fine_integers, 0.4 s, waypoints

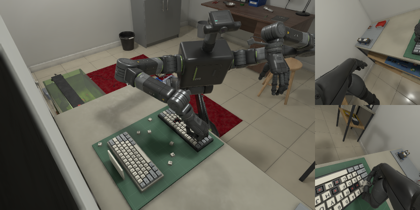R 555 -164 57, -4 -9 -100, 44 89 -9, 4, tips 18 32 107, 18 59 109, 6 44 68, -10 41 61, -21 40 55. L 458 172 243, 0 0 -100, -100 0 0, 96, tips 15 12 123, 21 -106 124, 4 -106 125, -13 -107 122, -28 -104 102. Base. Camera 1112 -401 754, -75 9 -65, 13 99 -2
55529,-16426,5701,-7128,-30409,1432,406,1786,3221,10691,1843,5878,10914,600,4376,6850,-950,4065,6107,-2127,4036,5515,45808,17186,24322,-22228,22178,-34,9600,1508,1200,12309,2109,-10566,12423,399,-10621,12530,-1253,-10690,12154,-2814,-10438,10221,0,0,0

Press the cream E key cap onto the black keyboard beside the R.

52178,-17483,4357,-15044,-27051,1177,0,1827,3531,10494,1911,5436,10704,593,4376,6897,-957,4066,6090,-2108,4012,5568,45759,17193,24331,-22214,22169,-42,9600,1508,1199,12309,2109,-10566,12423,399,-10621,12530,-1253,-10690,12154,-2814,-10438,10221,3,-6,-1
